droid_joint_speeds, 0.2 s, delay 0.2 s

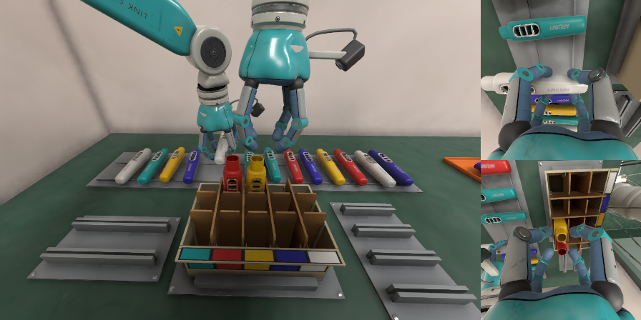R joints 91 32 -82 99 97 -80 -48, 393 -36 191, -8 3 -100, -66 74 8, 40, tips 0 -27 123, 26 0 123, 0 27 123, -26 0 123. L joints 94 21 -107 69 -78 55 -76, 532 46 85, 11 -5 -99, -76 -65 -5, 36, tips 0 22 122, 26 0 122, 0 -27 122, -25 0 122. Torso joints 447. Base. Head 0 34. Camera 165 0 305, 83 0 -56, 0 -100 0

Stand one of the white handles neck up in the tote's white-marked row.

[-0.13, 0.05, 0.27, -1.07, 0.88, -0.55, -0.11, 0.68, 0.000, 0.000, 0.000, 0.000, 0.000, 0.000, 0.000, 0.000, 0.000, 0.000, 0.000, 0.000, 0.28, 0.72, -0.06, 1.03, -0.84, -0.58, 0.09, 0.84, 0.000, 0.000, 0.000, 0.000, 0.000, 0.000, 0.000, 0.000, 0.000, 0.000, 0.000, 0.000, 0.000, 0.000, 0.000, 0.00, 0.00, 0.00]
